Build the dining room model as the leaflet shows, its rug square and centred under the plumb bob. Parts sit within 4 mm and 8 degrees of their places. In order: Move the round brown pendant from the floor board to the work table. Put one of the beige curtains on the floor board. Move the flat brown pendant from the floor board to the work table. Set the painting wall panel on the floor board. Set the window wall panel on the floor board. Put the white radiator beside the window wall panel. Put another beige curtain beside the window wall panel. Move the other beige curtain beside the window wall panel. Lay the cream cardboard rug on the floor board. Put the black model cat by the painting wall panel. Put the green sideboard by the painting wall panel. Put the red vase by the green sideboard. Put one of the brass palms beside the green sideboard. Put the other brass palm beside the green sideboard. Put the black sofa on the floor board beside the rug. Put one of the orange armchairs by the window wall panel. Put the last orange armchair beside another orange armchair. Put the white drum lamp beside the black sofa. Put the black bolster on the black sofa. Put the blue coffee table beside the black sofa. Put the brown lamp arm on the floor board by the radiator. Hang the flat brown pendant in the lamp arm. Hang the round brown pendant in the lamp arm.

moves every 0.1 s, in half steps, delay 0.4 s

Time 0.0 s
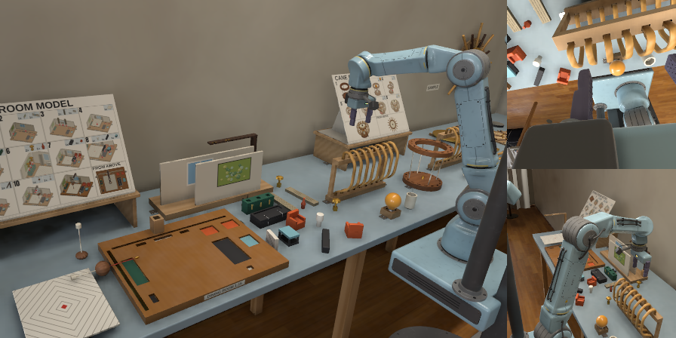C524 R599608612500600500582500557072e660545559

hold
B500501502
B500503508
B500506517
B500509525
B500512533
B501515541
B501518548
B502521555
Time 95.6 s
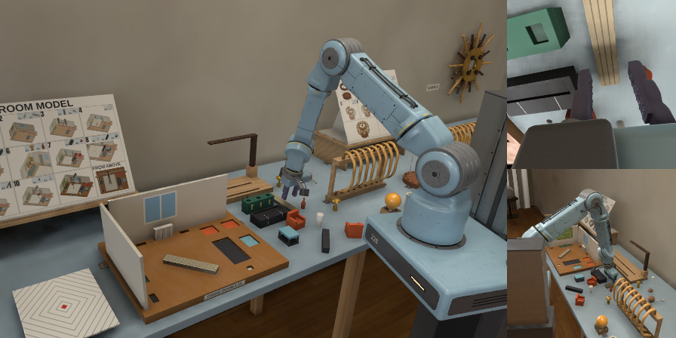C524 R542671580488598517580500560037e565545551

R496530505
R496532505
R497522503
R499510504
R503504503
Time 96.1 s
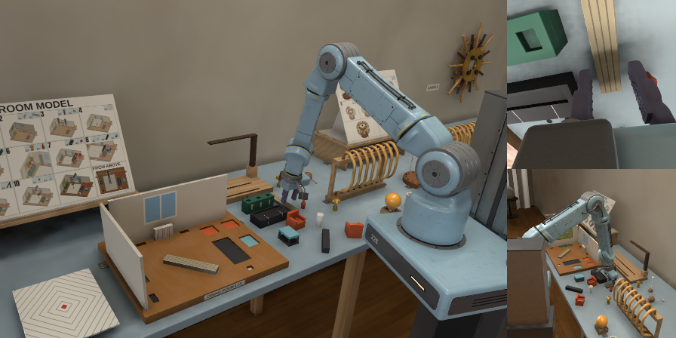C524 R542674581488598517580500559037e564548551

hold
hold
R500500500502500501463
hold
hold
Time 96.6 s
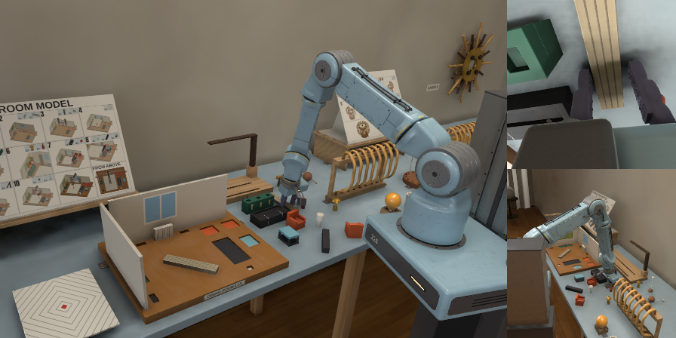C524 R542678582488598517580500560037e563551553

hold
hold
hold
hold
hold
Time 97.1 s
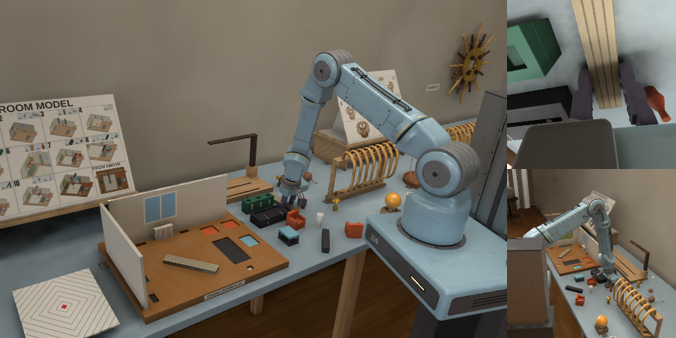C524 R542678582488598518580499560027e562551552

R500474500
R500448500501498498500
R499426498500488492500
R498418493502474486500e543434487
R497416482504460478500
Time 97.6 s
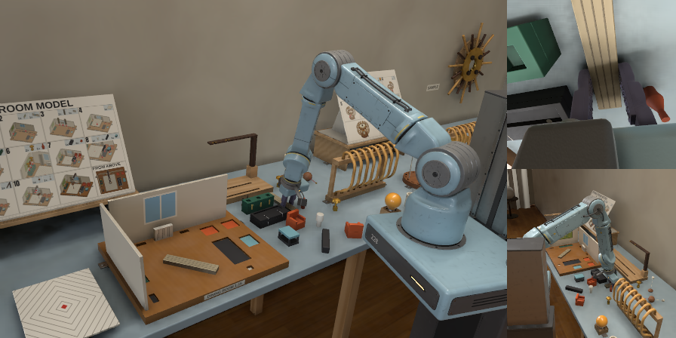C524 R542674582488598518580499560026e563549551

R491422471505452474500
R481438455508446471500
R477454442509442467500
R473472431512436462500
R471484426515430461500
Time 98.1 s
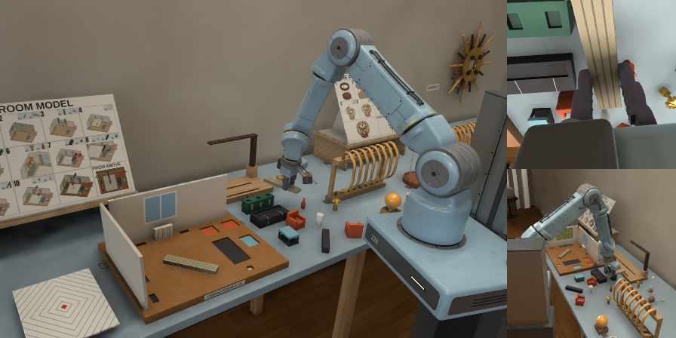C524 R541653577499598519556485581026e571533546

R467494425517430459500
R466496428522430458500
R462498434524430459500e435516403
R457496436526430459500
R451496443528432460500
